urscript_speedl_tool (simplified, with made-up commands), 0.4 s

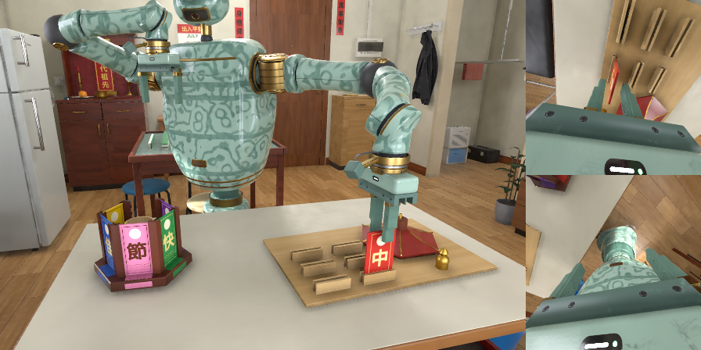R -286 67 1012, 0 100 0, -89 0 45, 110. L 224 288 610, -1 100 0, -29 0 96, 28. Base. Camera 403, 0 28 96, 100 0 0

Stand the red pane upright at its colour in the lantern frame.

right: speedl(in_tool([0.000, 0.000, 0.000, 0.00, 0.00, 0.00]), a=5)
right: rq_move(0)
left: speedl(in_tool([-0.001, 0.000, 0.025, 0.00, 0.00, 0.00]), a=5)
left: rq_move(190)
set_base([0.000, 0.000, 0.000])
